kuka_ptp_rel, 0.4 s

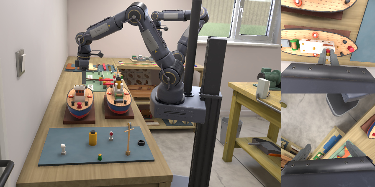R joints -9 -23 -28 108 -30 86 8, 228 -421 324, 0 1 -100, 43 90 1, 110. L joints -9 33 -8 85 -17 63 31, 520 220 195, 0 0 -100, -35 94 0, 12. Torso joints 553. Base. Camera 4 1571 563, 15 -95 -28, -98 -17 6

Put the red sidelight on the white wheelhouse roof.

L: PTP_REL {A1 0.35, A2 0.70, A3 -0.13, A4 0.86, A5 -0.10, A6 -1.64, A7 0.07}
L: GRIP(0.3)
